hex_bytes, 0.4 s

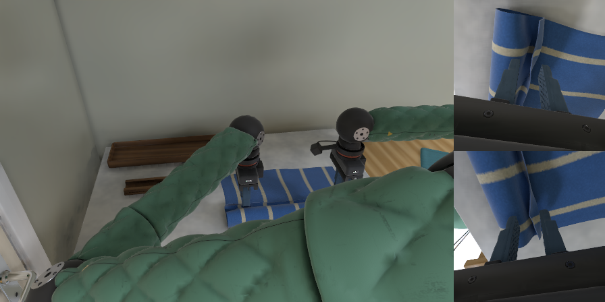R 306 646 728, 0 100 0, -10 0 99, 27. L 38 647 701, 0 100 0, -10 0 99, 26. Base. Camera 714, -1 57 82, 100 2 0

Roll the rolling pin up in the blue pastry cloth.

7F37DB7F9800800800BE77F97D17F2800800800BDF800800800
